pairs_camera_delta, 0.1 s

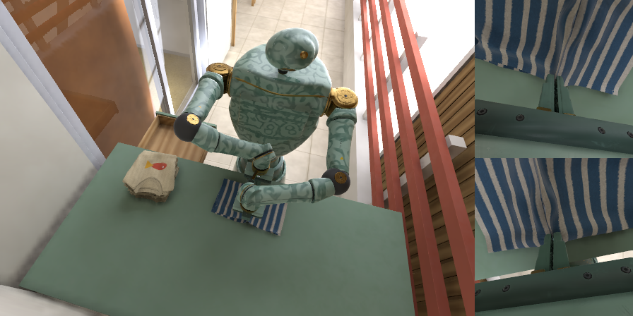R 81 123 1077, -7 65 75, -96 -25 13, 2. L 39 227 1003, -3 49 87, 96 26 -11, 2. Base. Camera 1811, 5 -57 -82

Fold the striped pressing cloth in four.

R: position x=+0 y=+2 z=+3 grip=-1 | L: position x=+0 y=+2 z=+4 rotation rx=+0.0 ry=+0.1 rz=+0.1 grip=-2 | base forward=+0 left=+0 turn_left=+0.0
